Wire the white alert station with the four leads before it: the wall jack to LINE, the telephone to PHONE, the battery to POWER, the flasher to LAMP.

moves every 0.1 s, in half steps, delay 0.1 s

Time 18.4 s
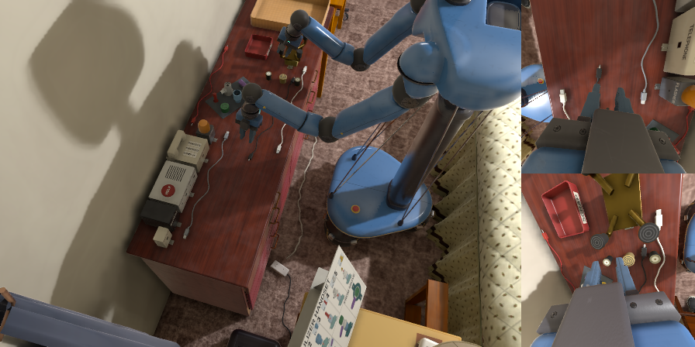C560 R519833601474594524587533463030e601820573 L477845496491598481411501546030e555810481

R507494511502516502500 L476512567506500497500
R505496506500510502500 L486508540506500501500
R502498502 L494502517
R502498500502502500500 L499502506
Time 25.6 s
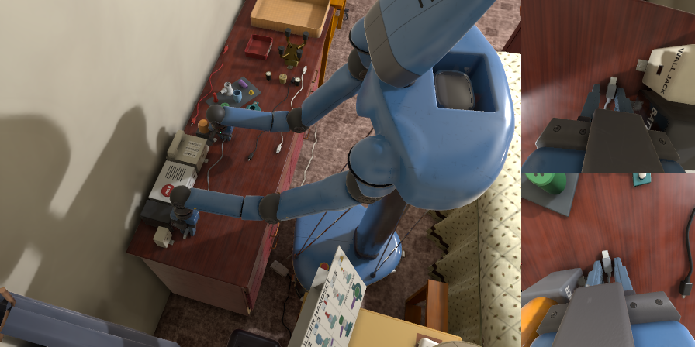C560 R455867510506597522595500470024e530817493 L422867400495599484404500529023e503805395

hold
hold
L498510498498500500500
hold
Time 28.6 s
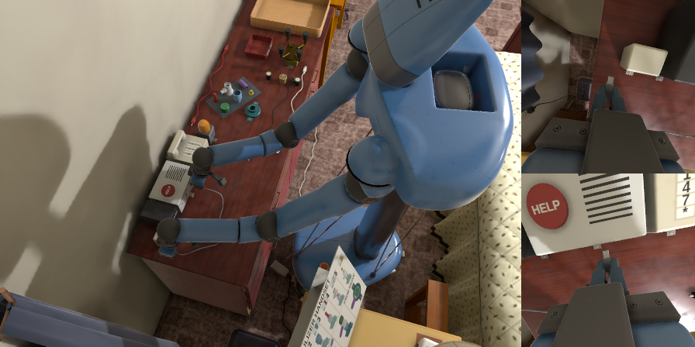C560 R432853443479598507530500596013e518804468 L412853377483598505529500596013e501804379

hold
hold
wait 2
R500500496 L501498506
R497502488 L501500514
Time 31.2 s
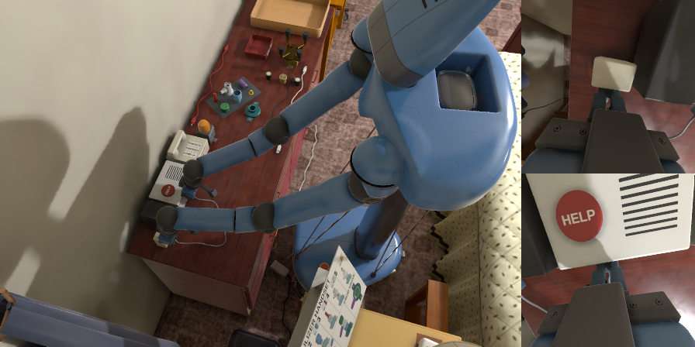C560 R423859435477597507529500596013e508790462 L409859390483598505530500596013e498801385

R500500502 L498500500
R500500502
hold
hold
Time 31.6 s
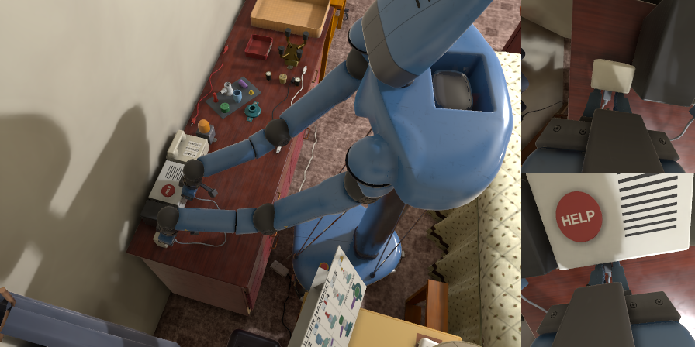C560 R422859436476597507529500596026e510793462 L408859390481598506530500595026e499803385

hold
hold
R500500500
hold
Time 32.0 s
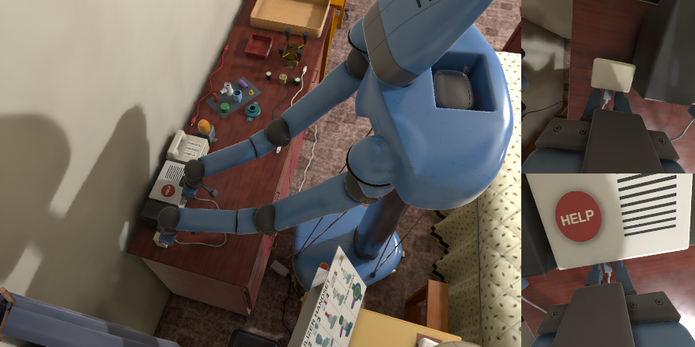C560 R423859435476597508529500596026e510793462 L408859390480598506530500595026e500803385

hold
R502492500 L502492500
R506478499500502500504 L504482500
R514450497500506500500 L510462497500498500500
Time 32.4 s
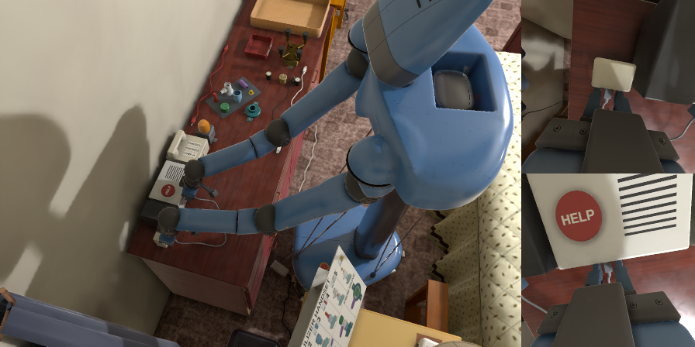C560 R423858435476597508530500596026e511794462 L408858390480598506530500595026e500804385

R524428502500512500500 L516442498500494500504
R546442536498522500500 L528440517500484500500
R563466570498530500500 L540452538500476498500
R569486594498536500500 L550474560498472498500
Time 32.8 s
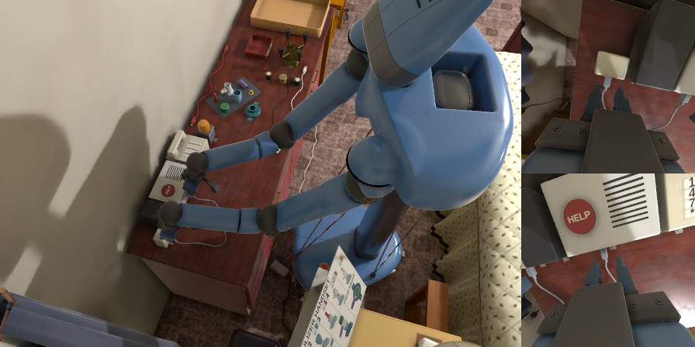C560 R430845440476597510542501591030e519804466 L413846392480598505521500598026e504807387

R570500604498538500500 L553492573498468500500
R575508607498538500500 L556504579500468500500
R574508605498538500500 L556506579502470498500
R572508606498540502500 L556506577502470498500
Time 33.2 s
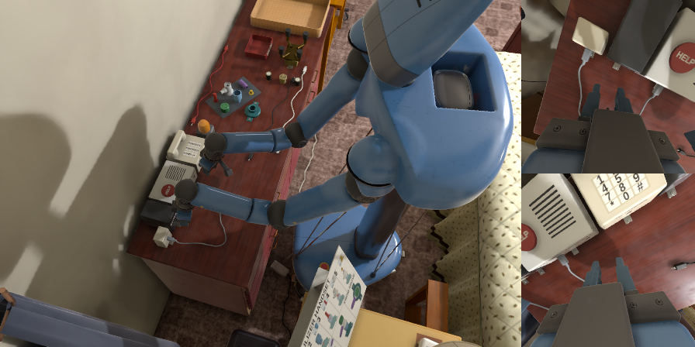C560 R449845465479597514568504573030e532817478 L427845410480598499495500600030e513813395

R570508606496540504500 L556508577500468498500
R572508606497538508500 L558508579500468498500
R570508606497538510500 L558506579500470500500
R570508606497538510500 L558508579500470500500
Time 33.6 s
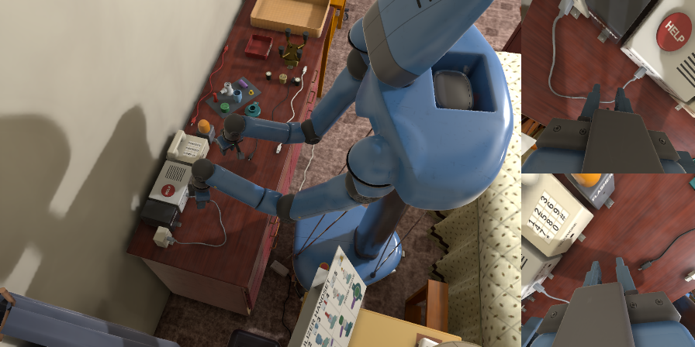C560 R462846485478596517584510554030e549826487 L438846425481598494473500596030e520817402

R572508606497538508500 L556508579502468500500
R572508606499538506500 L556508577502468500500
R570508606498538504500 L556508577502470500500
R572508606498538502500 L556508579504470502500
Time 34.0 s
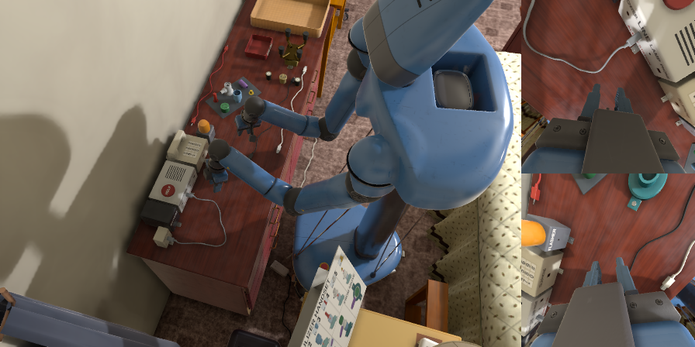C560 R479848508477595521595517527030e564830492 L451848443483598491451500587030e526818410

R574508605500538500500 L556506579506468503500
R575508607500540498500 L556506579506468503500
R574508605500540498500 L556508579506470501500
R574508605500538498500 L556508581506470501500
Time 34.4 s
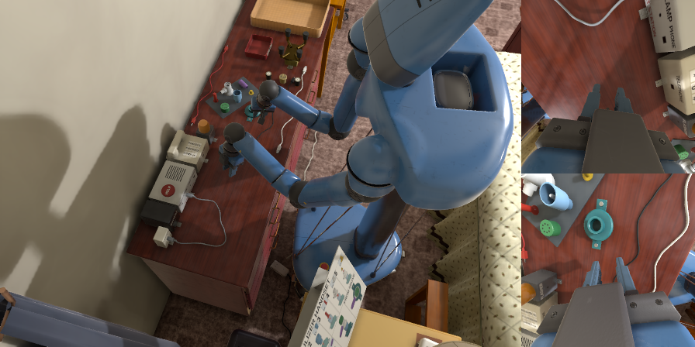C560 R495849531484595525598517498030e572830493 L464850461483598490432495573030e531817416

R574508605498538496500 L556506581506468499500
R572508602495538494500 L555506575500470496500
R569508596495534492500 L553506569495472490500
R558508581497528494500 L546504560495476492500
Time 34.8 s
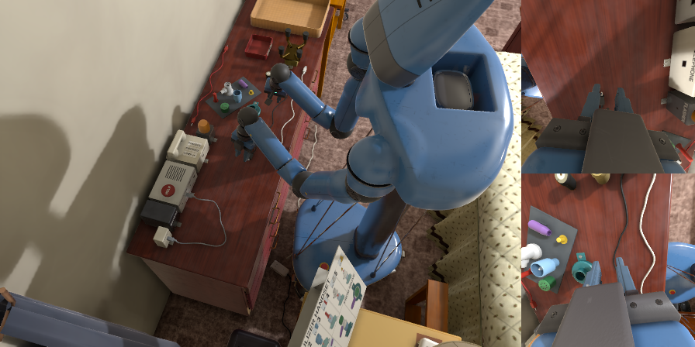C560 R512851553494597525594514470030e572830496 L477852478487598487417496555030e532813426

R542504562500524498500 L534502545498482496500
R528502540502516500500 L523502528500488498500
R514500519502508500500 L511500513
R507500507 L502500504
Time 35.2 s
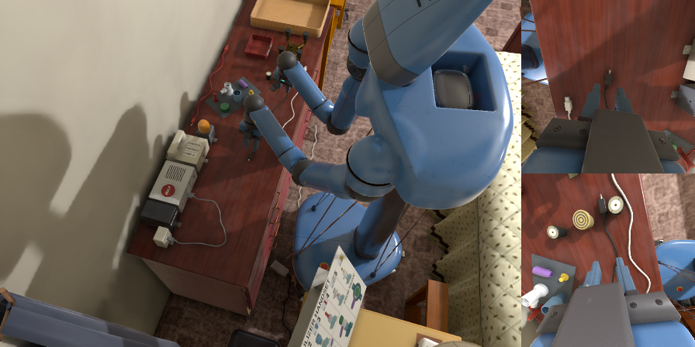C560 R520852565499597525589513456030e571830498 L483852487492598484410500544030e533810431

hold
R500500500 L500500500500498500500
hold
hold
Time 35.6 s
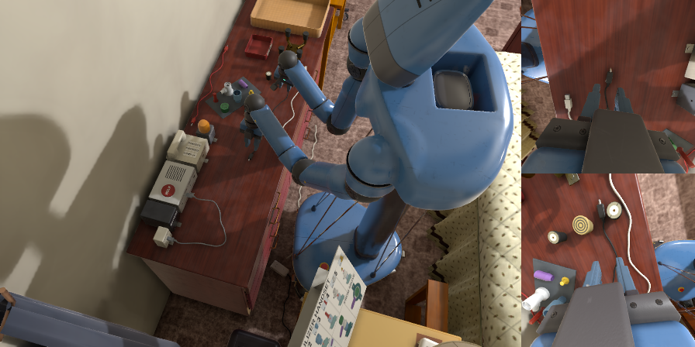C560 R520852565499597525589512456030e571830498 L484852487492598484410500543030e532810432

hold
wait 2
L498506498
L496516498
L495534494
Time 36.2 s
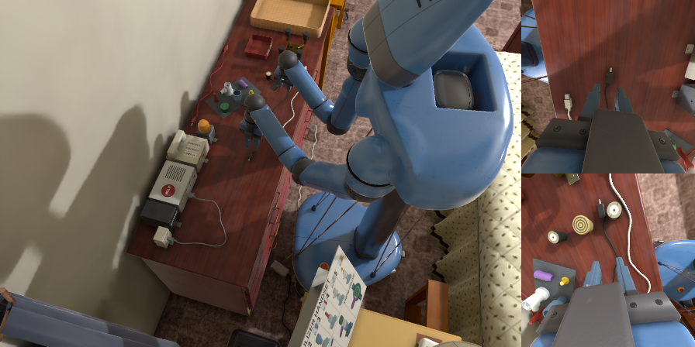C560 R520852565499597525589512456030e571830498 L483854487492598484410500543030e532810431

L493550493500498500500
L493552493
L497546492
L499530494
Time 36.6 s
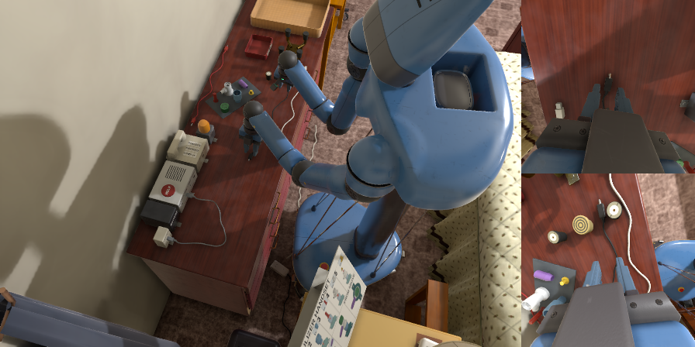C560 R520852565499597525589512456030e571830498 L482864485492598484409500543030e533811430

L500514498
L500504500
hold
L500500500500500500470
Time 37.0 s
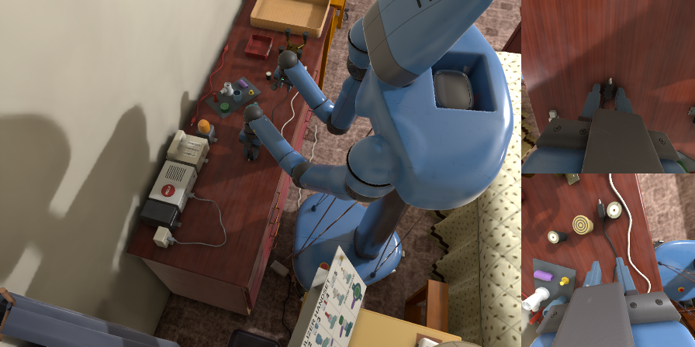C560 R520852565499597525589512456030e571830498 L482867485492598484410500543030e533812429

hold
hold
hold
hold
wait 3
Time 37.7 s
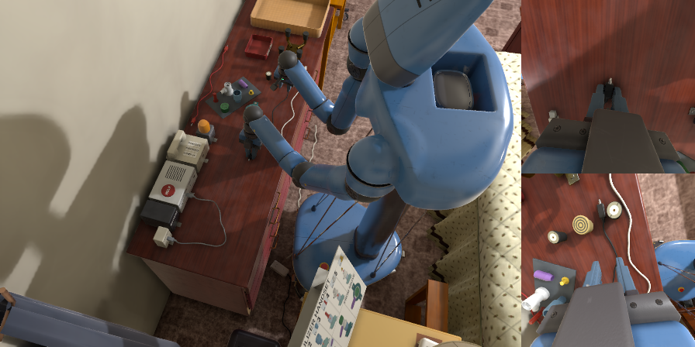C560 R520852565499597525589512456030e571830498 L482867485492598484410500543013e533812429

hold
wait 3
L498496496
L497494492
L494488480
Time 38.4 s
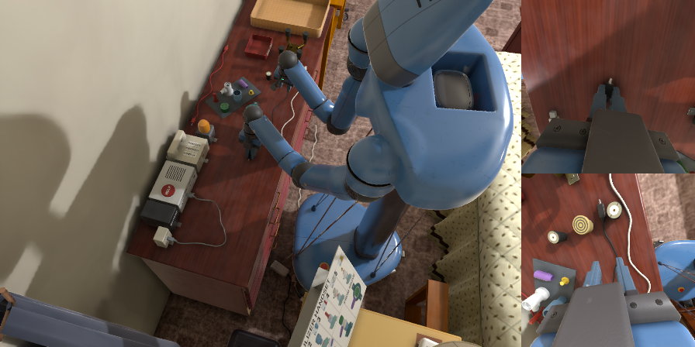C560 R520852565499597525589512456030e571830498 L481867484492598484410500543013e533812429

L489484469
L484486457
L481490450
L479494446
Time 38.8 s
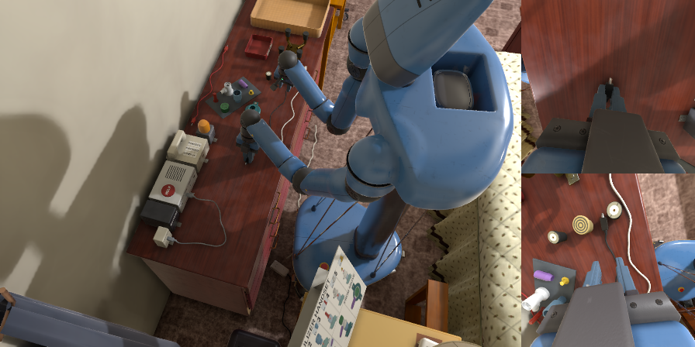C560 R520852565499597525589512456030e571830498 L478864475492598484410500543013e533815423

L479498446
L481500448
L481498452
L486500459
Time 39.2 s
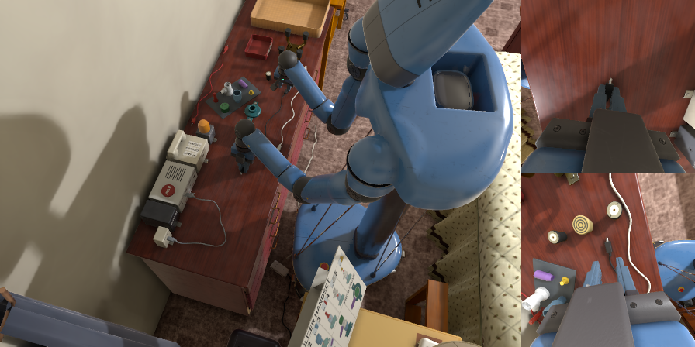C560 R520852565499597525589512456030e571830498 L473863464492598484410500543013e533818417

L489500471
L494500482
L497498492
hold
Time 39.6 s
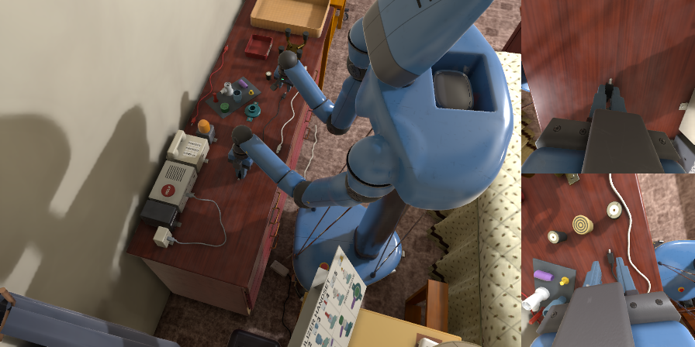C560 R520852565499597525589512456030e571830498 L472863459492598484410500543013e533819414

hold
L500500500
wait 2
R498506496498500498500
R493514493496500496500
R489532489491498491500
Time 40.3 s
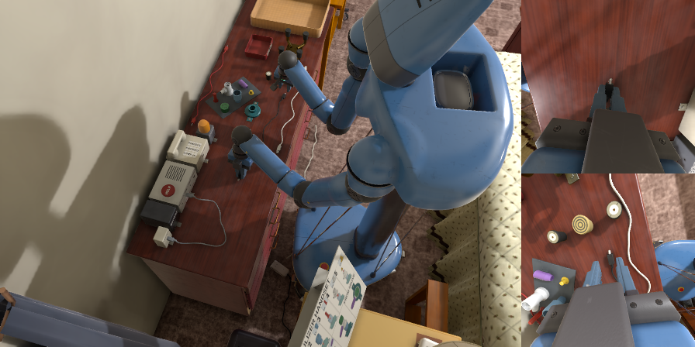C560 R520854565501597524589510455030e570830499 L472863459492598484410500543013e533819414

R489550487487498487500
R495554492489500491500
R502548500493500495500
R504530504
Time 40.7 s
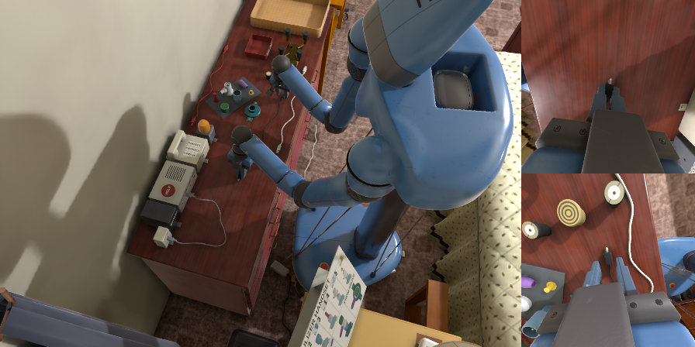C560 R518864563507598517590501456030e569830500 L471863459492598484410500543013e533819414

R502514504
hold
hold
R500500500500500500470
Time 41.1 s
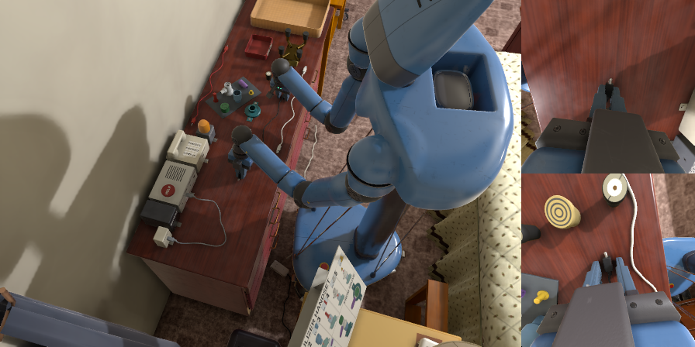C560 R519867564508598516590500456030e569830500 L472863459492598484410500543013e533819414

hold
hold
hold
hold
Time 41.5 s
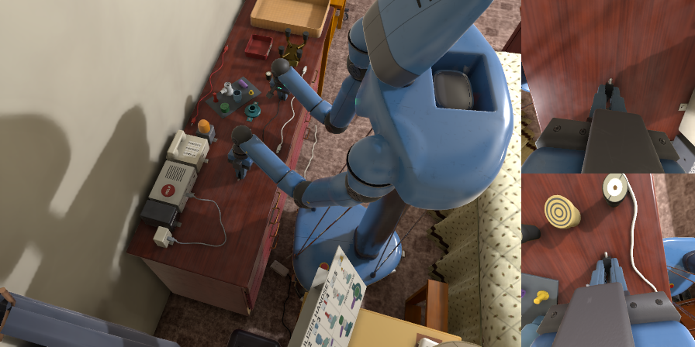C560 R519867564508598516590500456013e569830500 L472863459492598484410500543013e533819414

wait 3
R498492496 L500494500
R495484488500498500500 L498490496
R483472465502492504500 L488482483500504500500
R468462441505484508500 L477476468502512500500
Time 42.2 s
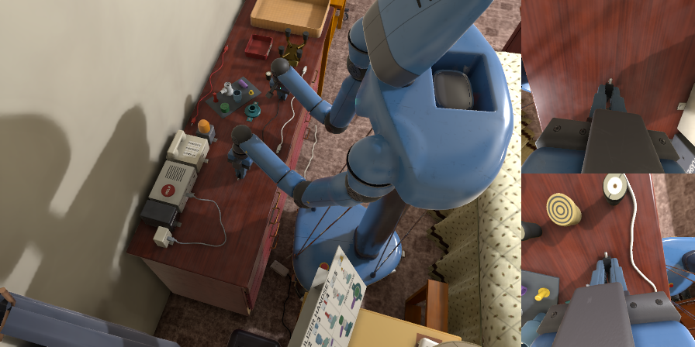C560 R518865562507598516590501457013e569830499 L471862459492598484410500543013e533819414

R454460418507472511500 L468476455502522502500
R445464403507464513500 L463480447500530504500
R442468395503460514500 L461482445500532504500
R442472395501458512500 L461482445502534502500
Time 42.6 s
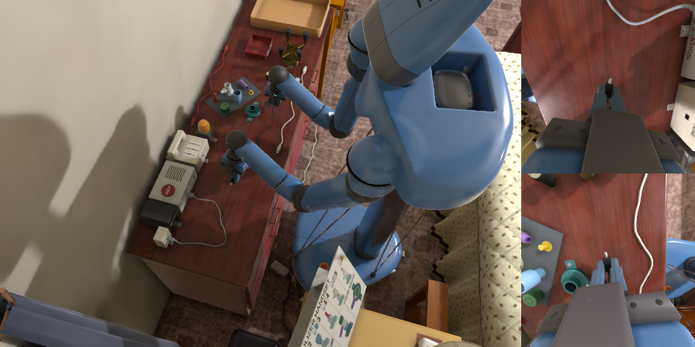C560 R507856543494597522597511479013e574831493 L463857448488598487419498559013e532821409

R436482398499458508500 L461482445502534502500
R428492398496458502500 L461482445502534502500
R424496397496460498500 L459488446502534502500
R424498399496460498500 L457494448502534502500
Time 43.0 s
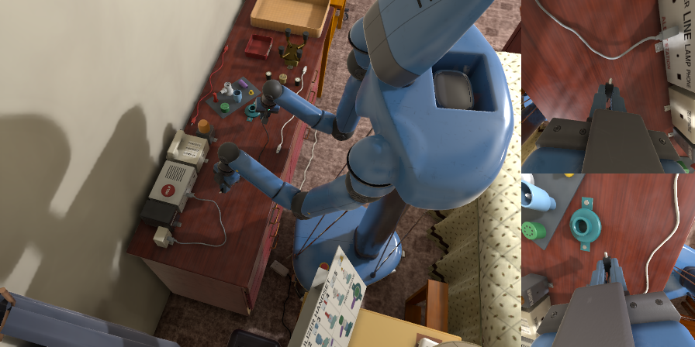C560 R490853517484597517598514514013e570830493 L453853435483598494440495580013e529821403

R424500399494458503500 L455498448502534502500
R424500399495458507500 L455498448502534504500
R422500399495460509500 L457498448502534502500
R422500399495460507500 L455498448502534502500
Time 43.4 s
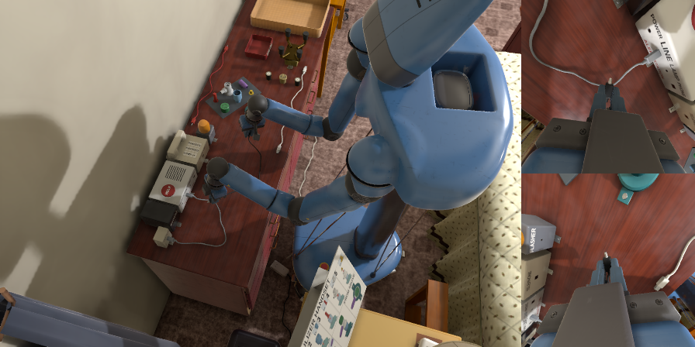C560 R475853498477597510590517540013e559829491 L444853425481598500460493592013e525820398

R422500399495458507500 L455500448502532502500
R422498399495458509500 L455500448502532502500
R422498397493458507500 L455498448502534502500
R424498399493460507500 L455498450504534500500
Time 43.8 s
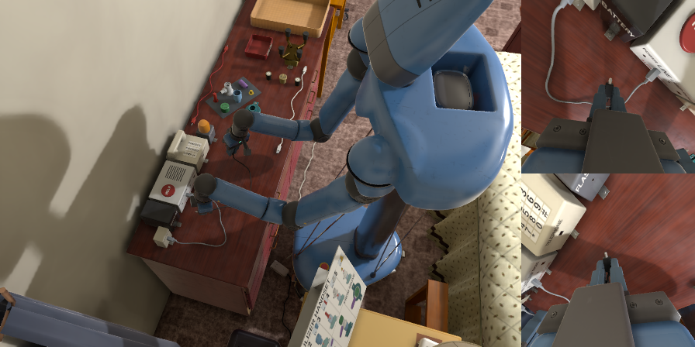C560 R458853475471596498573523565013e546825486 L434852413481598507485490598013e519818393

R424496399493460507500 L455498450504534500500
R424496399492458505500 L455498450502534500500
R426496403492460505500 L457498452502532500500
R433496408492464505500 L460498456502530500500
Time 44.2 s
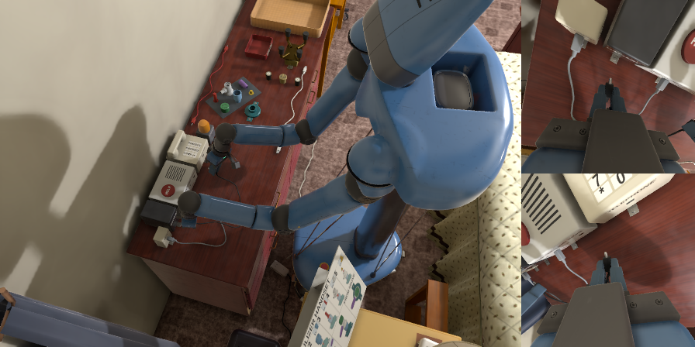C560 R441852453471594484548529583013e531817479 L423852402484598514511488599013e509812387

R445496427492470503500 L467498465502524502500
R459496446494478503500 L475498474502518502500
R475498468496486502500 L487498485500512500500
R489498487 L493496495500506500500
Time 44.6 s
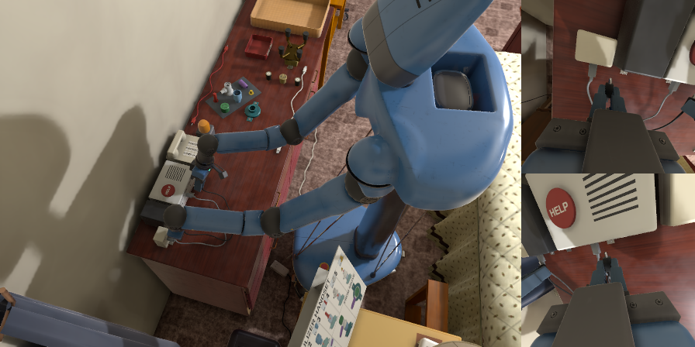C560 R430852437473593474529533590013e521809475 L416852394487598518529486595013e503807384

R496498496498498500500 L498498498
hold
hold
hold
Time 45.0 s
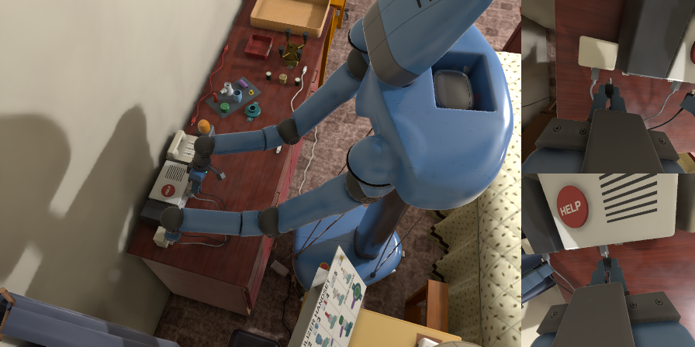C560 R429852437473593473528534590013e521808474 L416852394487597518530486595013e503806384

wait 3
R500500496 L502498504
R497500490 L503498510
R492502479 L504502520
R489506467 L507506529
